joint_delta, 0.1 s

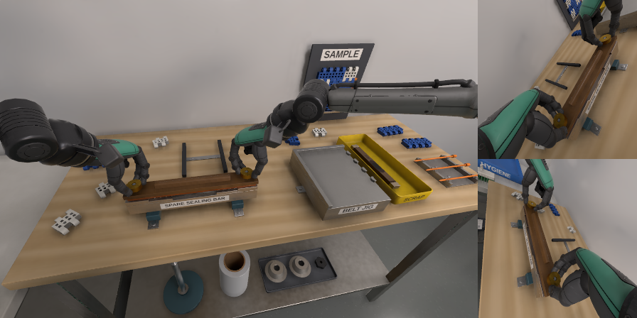R joints 121 54 -117 109 95 -41 9, 517 -123 948, -2 0 -100, 70 71 -1, 20, tips 14 29 124, 24 65 125, 6 64 125, -10 40 58, -21 40 53. L joints 121 55 -118 115 75 -45 38, 518 130 945, 1 1 -100, -87 50 0, 21, tips 16 -27 124, 24 -64 125, 6 -63 126, -10 -41 59, -21 -40 53. Torso joints 232. Base. Head -12 31. Camera 150 -19 1293, 75 -17 -63, -20 -98 3

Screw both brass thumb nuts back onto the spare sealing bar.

R575467424560316480872485t504517495i498490497m500495498r499501499l500501499 L476513521442713539134485t499485496i498510497m500512495r500499498l500500499 B500500500
